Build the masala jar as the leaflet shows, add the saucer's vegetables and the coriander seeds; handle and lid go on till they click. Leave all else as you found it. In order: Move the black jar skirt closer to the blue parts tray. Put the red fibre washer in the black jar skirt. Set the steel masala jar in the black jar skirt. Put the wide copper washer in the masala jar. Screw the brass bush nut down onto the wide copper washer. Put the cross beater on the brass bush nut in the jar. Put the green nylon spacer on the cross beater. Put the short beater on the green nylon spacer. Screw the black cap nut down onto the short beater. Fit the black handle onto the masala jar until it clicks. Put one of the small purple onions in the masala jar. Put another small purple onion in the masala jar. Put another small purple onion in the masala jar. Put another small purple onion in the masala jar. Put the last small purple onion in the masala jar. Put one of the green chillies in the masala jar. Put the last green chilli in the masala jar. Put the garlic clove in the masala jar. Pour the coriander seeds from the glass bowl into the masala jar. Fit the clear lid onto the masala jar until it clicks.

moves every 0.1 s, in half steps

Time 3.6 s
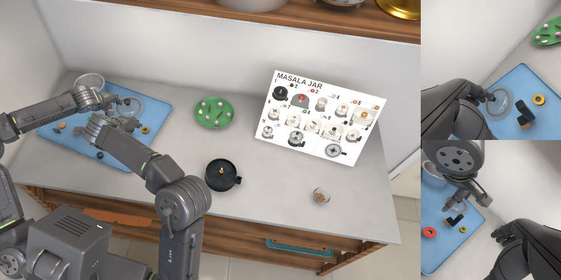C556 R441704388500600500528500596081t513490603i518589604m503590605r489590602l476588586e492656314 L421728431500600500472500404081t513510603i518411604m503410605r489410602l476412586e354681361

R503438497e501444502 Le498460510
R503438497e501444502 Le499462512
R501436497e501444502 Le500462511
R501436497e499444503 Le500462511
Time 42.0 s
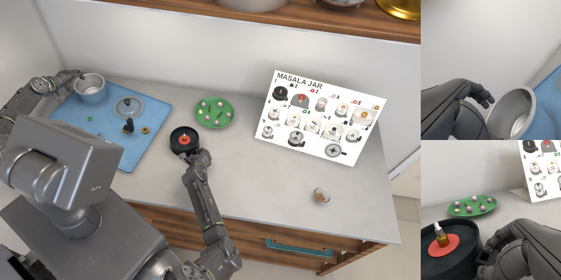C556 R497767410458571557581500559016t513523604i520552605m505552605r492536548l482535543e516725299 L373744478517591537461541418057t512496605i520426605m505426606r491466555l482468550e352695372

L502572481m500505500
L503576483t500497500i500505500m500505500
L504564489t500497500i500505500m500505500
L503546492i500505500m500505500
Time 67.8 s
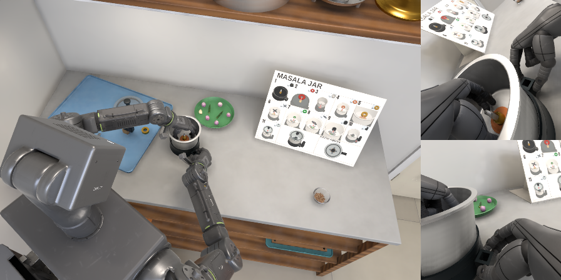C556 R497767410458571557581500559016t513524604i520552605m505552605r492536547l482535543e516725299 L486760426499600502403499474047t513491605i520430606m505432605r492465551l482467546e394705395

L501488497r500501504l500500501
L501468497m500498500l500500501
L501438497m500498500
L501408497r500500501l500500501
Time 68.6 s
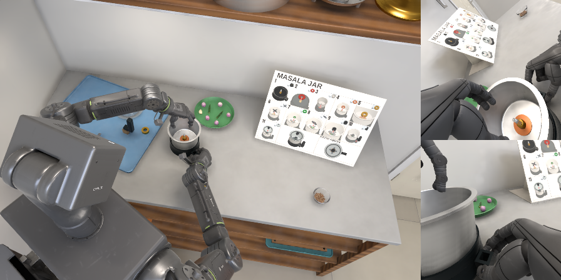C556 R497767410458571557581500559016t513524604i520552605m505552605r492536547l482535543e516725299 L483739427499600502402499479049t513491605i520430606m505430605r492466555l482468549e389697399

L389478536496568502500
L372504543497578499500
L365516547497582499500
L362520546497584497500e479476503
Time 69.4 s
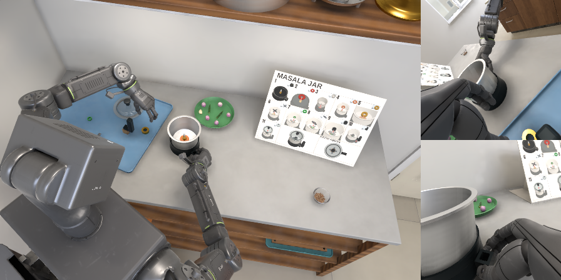C556 R497767410458571557581500559016t513524604i520552605m505552605r492536547l482535543e516725299 L448744440501600500414500551049t513491605i520430606m505430605r492466555l482468550e380687400

Ri499491497m499493497 L477586506
L491558500
L497528497501502502500
hold
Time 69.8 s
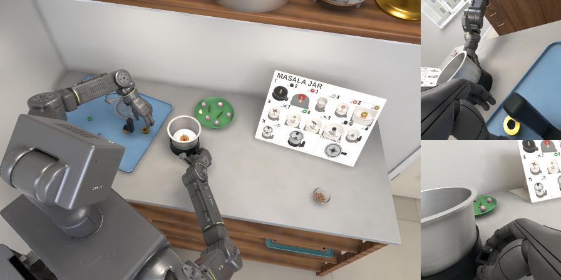C556 R497767410458571557581500559016t513524604i520552605m505552605r492536547l482535543e516725299 L443756441501600500418501558049t513491605i520430606m505430605r492466555l482468550e384690401

hold
hold
hold
L500526496t500495500i500504500m500504500
L501554493
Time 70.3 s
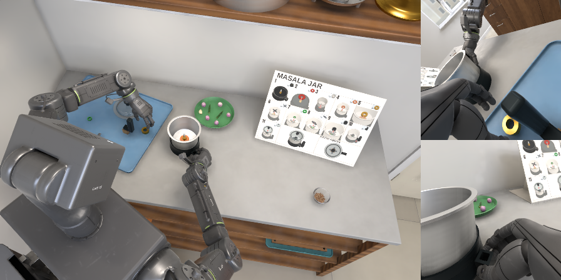C556 R497767410458571557581500559016t513524604i520552605m505552605r492536547l482535543e516725299 L443758441500600500419500558047t513491605i520430606m505431605r492466555l482468550e384690401

L501564493m500504500
L502556495t500497500
L500536496t500492499i499504499m500504499r500500499l500499499
Lt499500500i500501500m500501500r500500501l500499500
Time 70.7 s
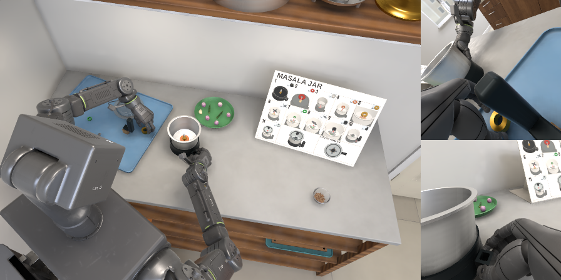C556 R497767410458571557581500559016t513524604i520552605m505552605r492536547l482535543e516725299 L443767441500600499419501558038t513485604i520434606m505435605r492466555l482468550e389695400

Lt500502500
Lt500504500i500499500m500498500l500500501
Lt500502500m500499500
hold
Lt500497500i500503500m500502500
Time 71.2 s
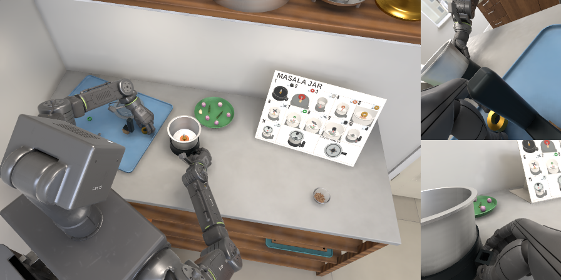C556 R497767410458571557581500559016t513524604i520552605m505552605r492536547l482535543e516725299 L443768441500600500419500558039t513487604i520435605m505435605r492466556l482467550e389695400

L499498498t500495500i500505500m500505500
L499500498t500495500i500505500
Lt500496500i500505500m500504500
Lt500496500i500501500m500504500
Lt500496500m500504500
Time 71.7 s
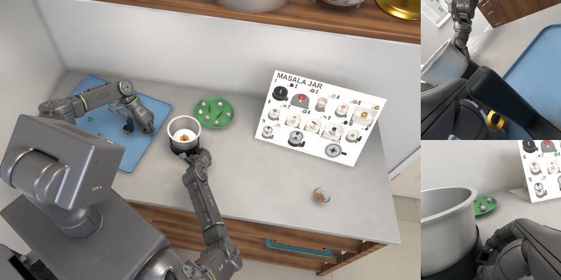C556 R497767410458571557581500559016t513524604i520552605m505552605r492536547l482535543e516725299 L443768441500600500419500558028t513481605i520440606m505441605r492466556l482467550e389696400

Lt500501500i500501500m501500500
Lt500496499i500504499m500501499r500500499l500500499
Lt501492498i499507499m500504499r500500497l500500498
Li499505499
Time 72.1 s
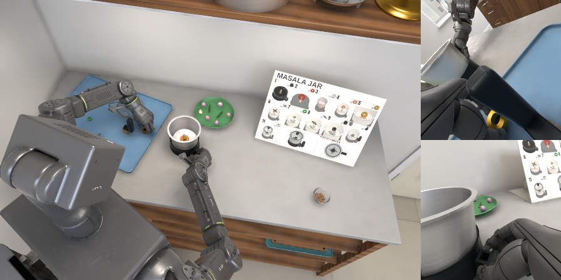C556 R497767410458571557581500559016t513524604i520552605m505552605r492536547l482535543e516725299 L443769441500600500419500558027t513480604i520441605m505441605r492466554l482467549e389696400

Li499505499l501500498
Lr500500498l501500498
Lr500500498
L501494497t500492499r500500498l500500498
L501478497
L501456497t501491498i500505499r500500498l500500498
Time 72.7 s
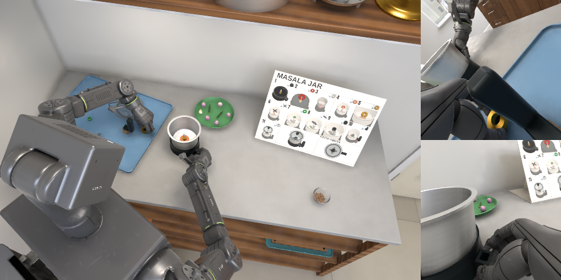C556 R497767410458571557581500559016t513524604i520552605m505552605r492536547l482535543e516725299 L443768441500600500418500558027t512481604i520441605m505442605r492466551l482467546e389695400

L501424497m500504498r499500498
L505398496500496500500r499500498l500499498
L517394490500478500500t501490498i499506499r500499498
Rt501519494m500493498 L534404482500456500500t501489498m500505499e446452498
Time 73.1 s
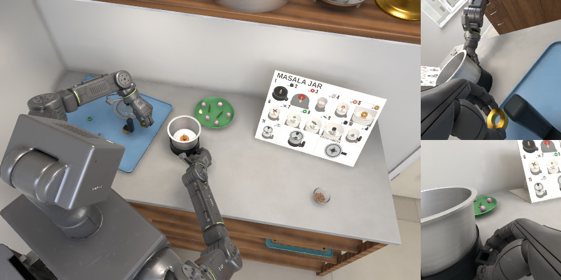C556 R497767410458571557581500559016t513524604i520552605m505552605r492536547l482535543e516725299 L444755441500600500417500555026t513480604i520441605m505442605r492466549l482466544e382690400

L551424477499436498500l500499499
L560440472499422498500r500499499
L568452471499414498500
L570456470499410498500
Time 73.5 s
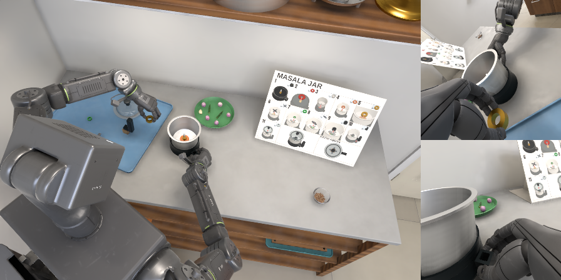C556 R497767410458571557581500559016t512524604i520552605m505552606r492536547l482535543e516725299 L453744438499600501402498520026t513480604i520441605m505442605r492465548l482465543e375683399

L572456469501408497500
L574456468500410496500
L575454468500410496500
L575456468500410496500
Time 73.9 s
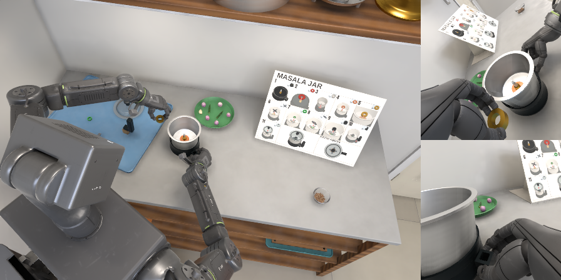C556 R497767410458571557581500559016t512524604i520552605m505552606r492536547l482535543e516725299 L464738433498600500404498472026t513480604i520441605m505442605r492465547l482465543e374681399

L574456470503408497500
L573454473503406497500
L574454475503406497500e592544519
L572460474503408497500e607526526
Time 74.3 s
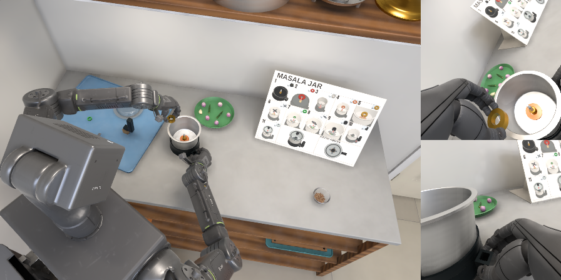C556 R497767410459571557581500559016t512524604i520552605m505552606r492536547l482535543e516725299 L475731429499600499429499429026t513480604i520441605m505442605r492465547l482465543e384687402

L569486473501416497500e611476539
L559516475502428499500e610430548
L537554485503450501500e589422541
L515576495e559450523
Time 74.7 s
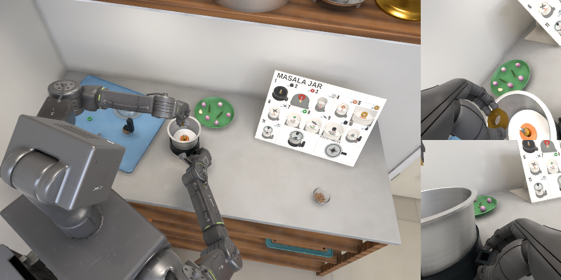C556 R497767410458571557581500559016t512524604i520552605m505552606r492536547l482535543e516725299 L485733425500600500463500407026t513480604i520441605m505442605r492465547l482465543e400681408

L502566499e530482508
L497540499e514496502
hold
hold
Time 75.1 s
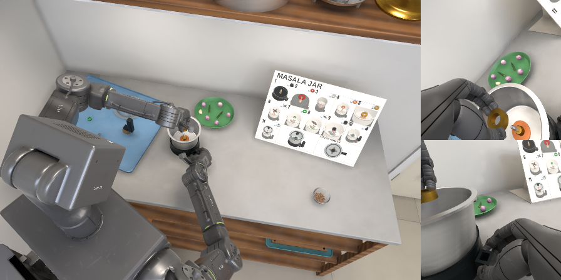C556 R497767410459571557581500559016t512524604i520552605m505552606r492536547l482535543e516725299 L485741425500600500468500405026t513480604i520441605m505442605r492465547l482465543e404679409

hold
hold
L501526497
Rt502519494i498490497m500492497 L501554497
L498578496
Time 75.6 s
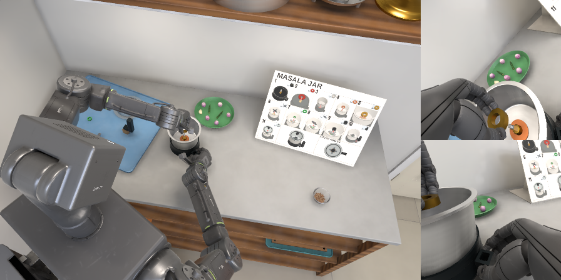C556 R497767410459571557581500559016t512524604i520552606m505552606r492536547l482535543e516725299 L486745425500600500468500405026t513480604i520441605m505442605r492465547l482465543e404680409

L498584496
L498572496
L498554496e515522493
L500532496
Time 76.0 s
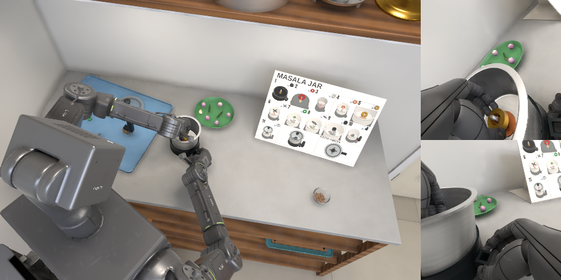C556 R497767410459571557581500559016t512524604i520552606m505552606r492536547l482535543e516725299 L486756425500600500468500405026t513480604i520441605m505442605r492465547l482465543e406686407

hold
L499504498
hold
hold
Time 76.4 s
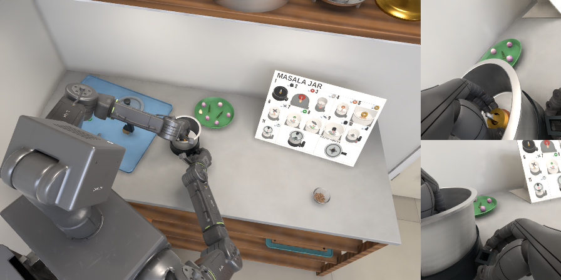C556 R497767410459571557581500559016t512524604i520552606m505552606r492536547l482535543e516725299 L486758425500600500468500405026t513480604i520441605m505442605r492465547l482465543e407686407

L499502498500548500500t502483495i499509498m499508497r499499500
L499502498501598502500t502480494i499511497m499509496e453464508
L498502496500638500500t502478493i499512497m500510496
L497502495500650500500m500509497
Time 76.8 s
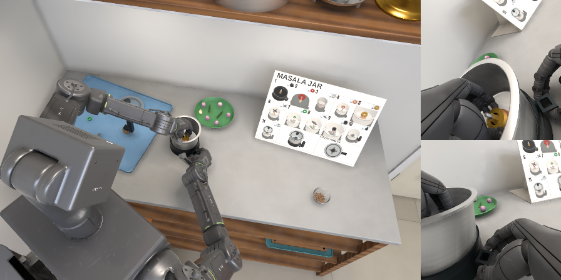C556 R497767410459571557581500559016t512524604i520552606m505552606r492536547l482535543e516725299 L486759425499600500434499425024t513479604i521442605m505443604r491464547l482465543e402682408

L498500496499626498500r500500499e502424519
L500500496500596496500
L499500498500570496500t504481495i498512497m500511497
L498498501501558497500e540454510
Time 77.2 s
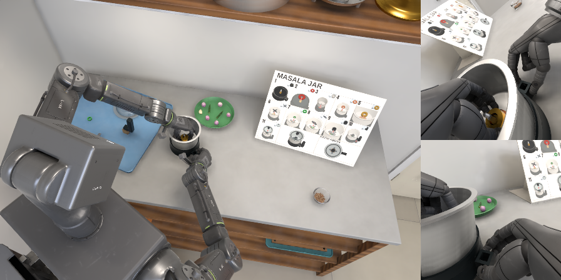C556 R497767410459571557581500559016t512524604i520552606m505552606r492536547l482535543e516725299 L486759425500600500402500481024t511479604i521442605m504442605r491464547l482465543e403671411

L499498503502552499500
L500500500502554499500
L499500498500572500500t502479494
L498500496499594498500
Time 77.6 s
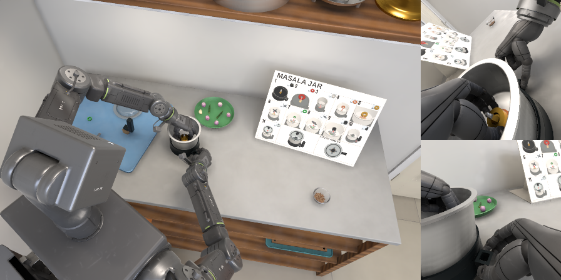C556 R497767410459571557581500559016t512524604i520552606m505552606r492536547l482535543e516725299 L486759425499600501401499513024t515479605i521442605m504443605r491464547l482465543e404673411

L497500497497616499500
L498500496497636497500
L497500495497632497500t499480493i497514496e609542483
L499498494496596495500
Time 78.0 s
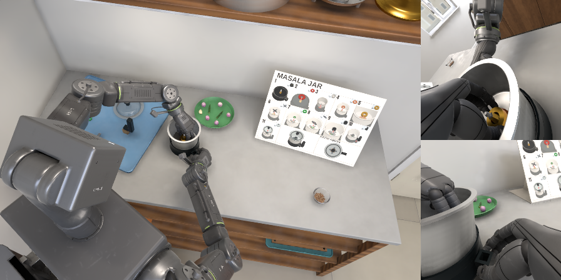C556 R497767410459571557581500559016t512524604i520552606m505552606r492536547l482535543e516725299 L486759425500600501431499572024t514478604i520441606m504442605r491464547l482465543e413683408

hold
hold
hold
hold
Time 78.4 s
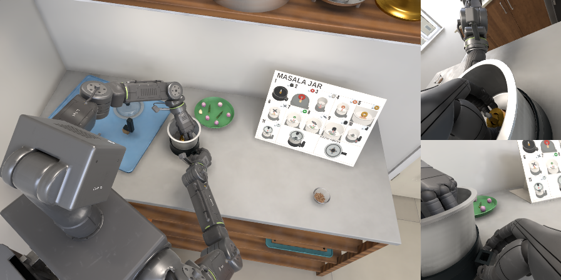C556 R497767410459571557581500559016t512524604i520552606m505552606r492536547l482535543e516725299 L486759425501600500442501582024t513479604i519441605m504442605r491464547l482465543e419684407

hold
L498500496500496500500t500488497i499508498m501506498
L498500496500486500500t500498500i500501500m500501500
L498502496501444502500t500501500i500499500m500499500
L499502498501402502500t500501500i500498500m500498500e415480511
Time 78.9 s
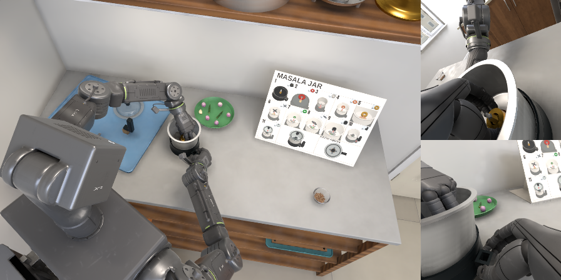C556 R497767410458571557581500559016t512524604i520552606m505552606r492536547l482535543e516725299 L486759425501600500439501579026t512480604i520441606m504442605r491464547l482465543e417684408

Rt503519494m500491496 L499502498501376502500t501502500i500498500m500498500
L499500498502372499500i500498500m500498500
L500498496500382496500e458434515
L501496493499406494500i499500500
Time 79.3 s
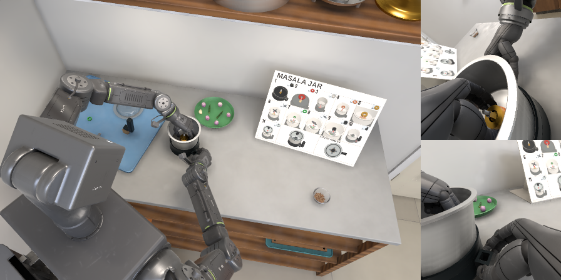C556 R497767410459571557581500559016t513524604i520552606m506552606r492536547l482535543e516725299 L485760426497600501402497520032t513482604i520437606m504439605r491464547l482465543e405677410

L501496493499426494500m500501500e517428514
L500496491497442495500t500501500r500500501l500500501
L502496490497448497500i500501500m501500500r500500503
L502498490499450498500r500501503l500502504
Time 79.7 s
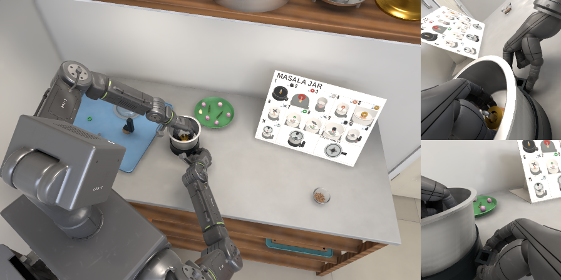C556 R497767410458571557581500559016t513523605i520552606m506552606r492536547l482535543e516725299 L485760425499600500401499483032t513483604i519438606m504439605r491464548l481465544e405669411

L502498495500444500500i501501500r500502505l500501503
L500498500502414499500
L501498502502382499500r500501503l501500501e493576479
L500496504504356498500l501500501
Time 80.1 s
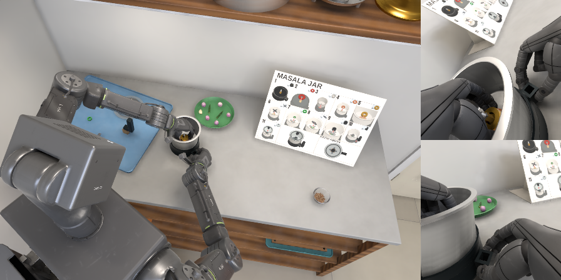C556 R497767410458571557581500559016t513523605i520552606m506552606r492536547l482535543e516725299 L486760424498600498416498446033t513483604i520438606m505437605r491466553l481466547e401679409

L500496504505350497500r500500501e555556486
L500494500505386497500l500500501
Lr500500501l500500501
Lr500500501l500500501
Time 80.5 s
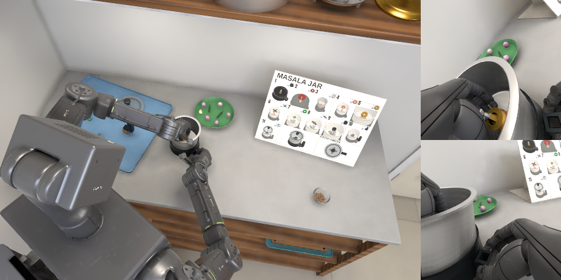C556 R497767410458571557581500559016t513523605i520552606m506552606r492536547l482535543e516725299 L486760425500600499464499407032t513483604i520438606m505438605r491466554l482466548e407686407

Lr500500501l500500501
Lr500500501l500500501
hold
Lt499497500i500504500m500503500r500500501l501501501
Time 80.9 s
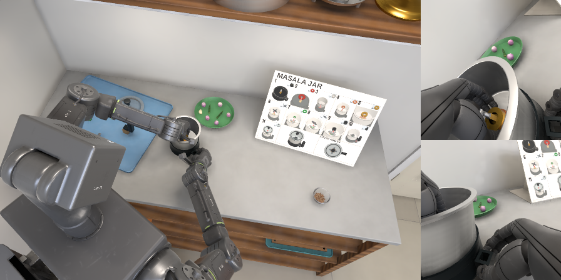C556 R497767410458571557581500559016t513523605i520552606m506552606r492536547l482535543e516725299 L486760425500600500471500404032t513483604i520439606m505438605r491466555l482467549e408686407

Lt499495500i500507500m500505500
Lm500505500
Lt500501500i500501499m500505500
Lt501492498i499506498m500503498r500500499
Lt502484496i498510497m500506497r500500498l500500498
L501500497500508500500t502477493i498513497m500509496
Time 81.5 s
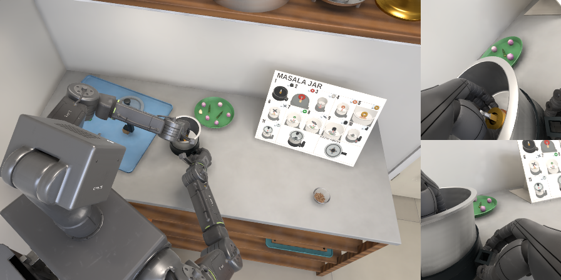C556 R497767410458571557581500559016t513523605i520552606m506552606r492536547l482535543e516725299 L486760425500600500471500404026t513481604i520442605m505442605r492466555l482467549e408686407

L501498497500548500500t502479494r500500497l501500498
L501498497500596500500l501500498e454464510
L498500496500636500500r500500498
L497500495500648500500r500500498l500500498e473426519
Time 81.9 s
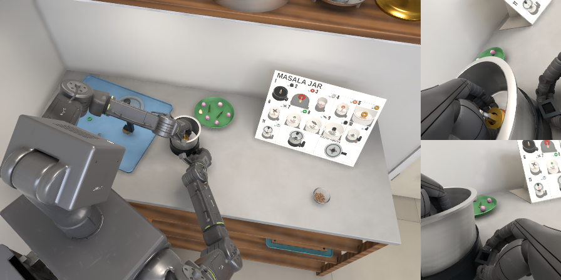C556 R497767410459571557581500559016t513524604i520552606m506552606r492536547l482535543e516725299 L486760425499600500436499423025t512480604i520442606m505443605r492467552l483467547e403682408

L498498496499624498500
L499498498500588496500r500500498l500500498
L501498497500558496500
Rt503518494i499491497m499491496 L499498494499544498500r500500498l500499498
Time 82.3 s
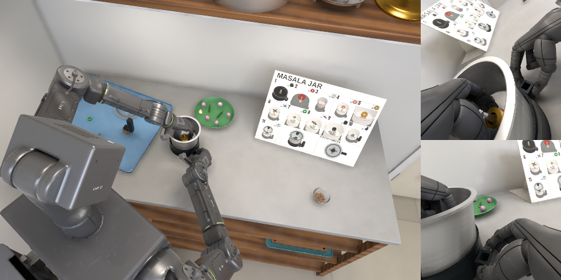C556 R497767410458571557581500559016t513523605i520552606m506552606r492536547l482535543e516725299 L486760425500600500404500471025t512479604i520442606m505442605r492467550l482467545e403672411

L499498498500538500500e557444509
L500498500500536500500e542466505
L501498502502536499500t505480494r500499499l500499499e506510499
L501498497502538499500
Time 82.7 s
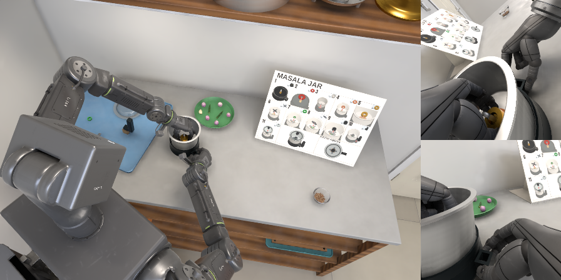C556 R497767410458571557581500559016t513523604i520552606m505552605r492536547l482535543e516725299 L486760425500600500400500492025t513480604i520442606m505442605r492467549l482466543e409665412

L499498498502556499500
L499498498500584500500
L499498498500612500500t500479494r500499499l500499500
L498498496497636499500
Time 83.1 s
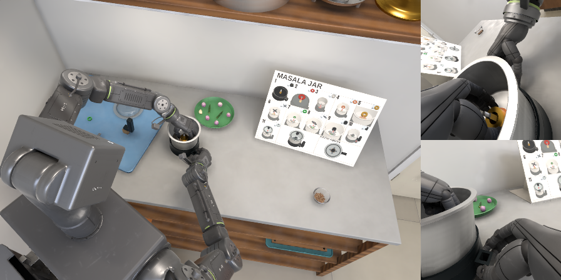C556 R497767410459571557581500559016t513523604i520552606m505552605r492536547l482535543e516725299 L486760425498600501405498530025t515480604i520442606m505443605r492466548l482465543e406677410

L498498496497640497500e607550479
L497498495497606497500
Lt499480494i498513496r499499499
hold
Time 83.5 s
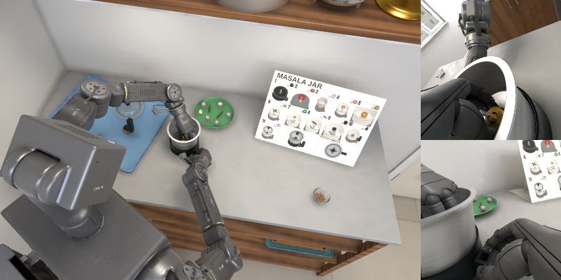C556 R497767410458571557581500559016t513523604i520551606m505552605r492536547l482535543e516725299 L486760425500600500440500580025t514480604i520442606m505443605r492465547l482465543e419683407

L498496496500508500500
hold
hold
L499498498500496500500t500486496i499509498m500506498
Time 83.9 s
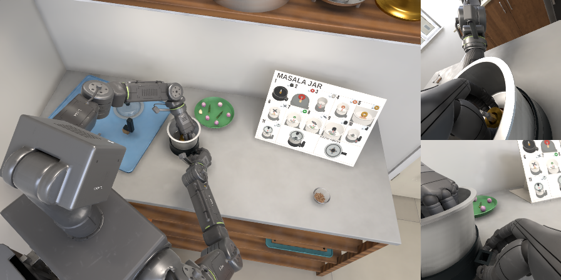C556 R497767410458571557581500559016t513523604i520552606m505552605r492536547l482535543e516725299 L486760425500600500442501582025t513480604i520442606m505442605r491464547l482465543e420684407

L499498498500486500500t500496499i500503499m500502499
L499498498501444502500t500501500i500499500m500499500
L499498498501402502500t500501500i500499500m500499500e415478512
L498498496500376500500t500502500i499498500m500498500
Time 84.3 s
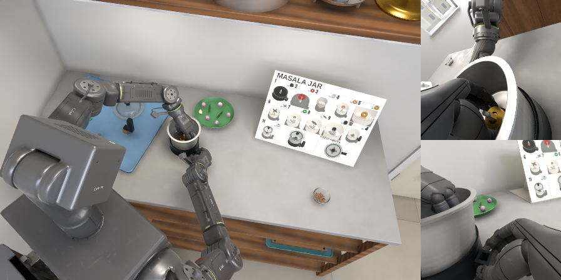C556 R497767410458571557581500559016t513523604i520552606m505552605r492536547l482535543e516725299 L486760425499600500425499566028t512481604i521440606m506441605r491464547l482465543e414682408

L498498496501372497500t500502500i499498500m500498500
L499498494500384496500t500502500i499498500m500498500e463432515
L503494492499412494500
L503494492499438494500
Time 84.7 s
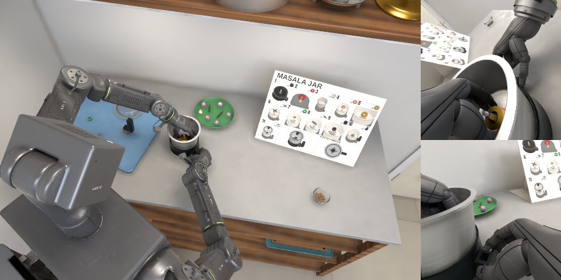C556 R497767410458571557581500559016t513523604i520552606m505552605r492536547l482535543e516725299 L486760425499600501400499504033t512483604i520438606m506438605r491464547l482465543e405673411

L499496494498454496500r500500501l500500501e540432510
L498498492497462499500l500500502
L500496491497464499500
L501496493498464501500r500502505l501502504
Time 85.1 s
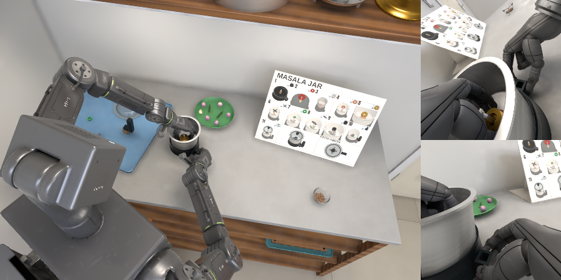C556 R497767410458571557581500559016t513523604i520552606m505552605r492536547l482535543e516725299 L486760424500600499402500483033t512484604i519438606m506438605r491464548l481465544e409666412

L499496498502462499500r500501503l500501503
L499496503502462499500i500501499l501502503
L500498500502446499500r500500502l501501502
L500498500503412501500l501501503
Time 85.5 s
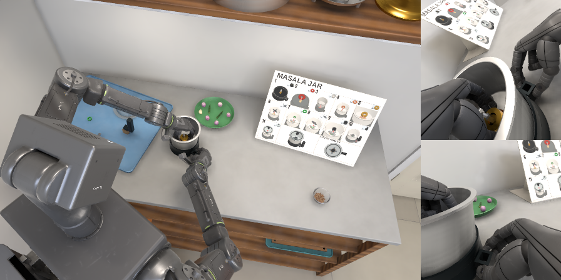C556 R497767410458571557581500559016t513523604i520552606m505552605r492536547l482535543e516725299 L486760425499600499407499464033t512484604i519439605m506438605r491466551l482467548e402674410

L500498500503376501500t500499500l500500501e504574480
L499494503504352498500r500500502l500500501e541566483
L501494502505364497500l500500501
L501494497505406497500r500500502e549528493
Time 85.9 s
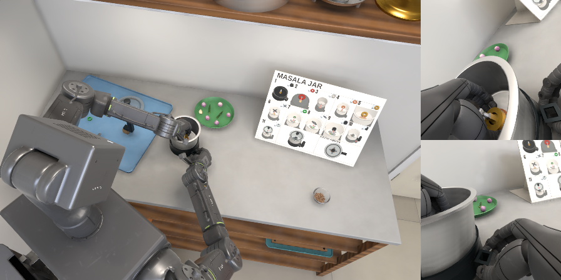C556 R497767410458571557581500559016t513523604i520552606m505552605r492536547l482535543e516725299 L486760425500600499458499409032t512483604i520439605m506438605r491466554l482467550e405684408

hold
hold
hold
hold
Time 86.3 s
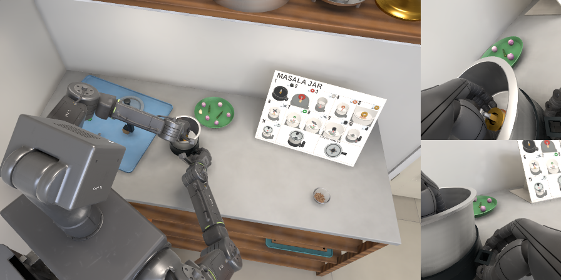C556 R497767410458571557581500559016t513523604i520552606m505552605r492536547l482535543e516725299 L485760425500600500471500404032t512483604i520439605m506438605r491466555l482467550e408686407

hold
Lt501495500i500504500m500504500
hold
Lt500498500m500504500
Li500499500m499500500
Lt501492498i500503499m500503499l501500499
Lt502483496i499506499m500506498r500500498l501500498
